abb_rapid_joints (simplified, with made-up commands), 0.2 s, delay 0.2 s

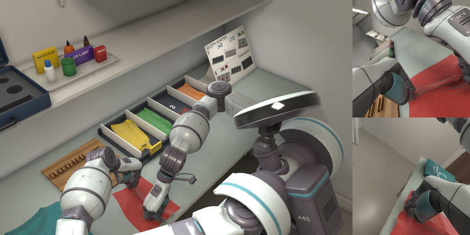R joints 118 15 -94 124 69 -56 22, 419 237 21, 0 -3 -100, -3 100 -3, 0, tips 19 46 153, 34 56 153, 5 61 155. L joints 127 68 -99 119 114 -55 -47, 593 211 50, 0 0 -100, -3 100 0, 0, tips 18 -46 154, 26 -64 155, 6 -60 154. Torso joints 314. Base. Camera -132 744 1131, 53 -57 -63, -72 -69 2
T_ROB_R: MoveAbsJ [118.0,14.6,-94.4,124.2,68.8,-55.5,22.1], v10, fine, tool0;
T_ROB_R: g_MoveTo 0.0;
T_ROB_R: Set_thumb [19.2,45.9,153.4];
T_ROB_R: Set_index [34.2,55.7,152.7];
T_ROB_R: Set_middle [5.2,60.9,154.5];
T_ROB_L: MoveAbsJ [127.1,68.3,-99.3,118.6,114.0,-55.5,-47.3], v10, fine, tool0;
T_ROB_L: g_MoveTo 0.0;
T_ROB_L: Set_thumb [18.5,-45.8,153.9];
T_ROB_L: Set_index [26.0,-63.8,155.0];
T_ROB_L: Set_middle [6.5,-60.3,154.4];
Set_torso [314.0];
Set_base [0.0,0.0,0.0];

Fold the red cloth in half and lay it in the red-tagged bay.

T_ROB_R: MoveAbsJ [118.4,14.8,-93.8,124.5,69.6,-55.8,22.0], v40, fine, tool0;
T_ROB_R: Set_thumb [24.2,73.4,143.0];
T_ROB_R: Set_index [28.4,44.3,147.2];
T_ROB_R: Set_middle [6.6,51.6,149.8];
T_ROB_L: MoveAbsJ [127.3,68.5,-99.0,118.6,114.3,-55.9,-47.4], v20, fine, tool0;
T_ROB_L: Set_thumb [24.0,-75.2,142.3];
T_ROB_L: Set_index [29.0,-42.6,146.2];
T_ROB_L: Set_middle [6.6,-52.0,149.3];
Set_base [0.0,0.1,0.0];
